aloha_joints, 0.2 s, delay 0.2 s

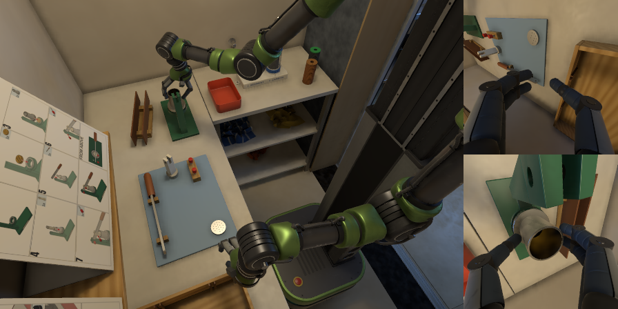R joints 46 29 61 -12 -103 -43, 488 -624 173, 38 -3 -93, 92 -7 38, 60, tips 0 -40 145, 12 37 147, -12 38 147. L joints -5 -2 105 -7 -92 -82, 498 120 199, 20 -56 -80, 6 83 -56, 28, tips 0 23 145, 12 -22 147, -12 -22 147. Torso joints 811. Base. Camera 553 364 993, -18 -58 -80, -94 33 -2
[-0.088, -0.031, 1.832, -0.119, -1.613, -1.424, 0.22, 0.000, 0.023, 0.145, 0.012, -0.022, 0.147, -0.012, -0.022, 0.147, 0.803, 0.506, 1.071, -0.211, -1.805, -0.753, 0.48, 0.000, -0.040, 0.145, 0.012, 0.037, 0.147, -0.012, 0.038, 0.147, 0.811, 0.000, 0.000, 0.000]

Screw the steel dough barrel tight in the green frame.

[-0.089, -0.030, 1.831, -0.119, -1.613, -1.423, 0.23, 0.000, 0.023, 0.145, 0.012, -0.022, 0.147, -0.012, -0.022, 0.147, 0.816, 0.573, 0.960, -0.306, -1.476, -1.721, 0.51, 0.000, -0.041, 0.145, 0.012, 0.041, 0.146, -0.012, 0.040, 0.147, 0.811, 0.000, 0.000, 0.000]
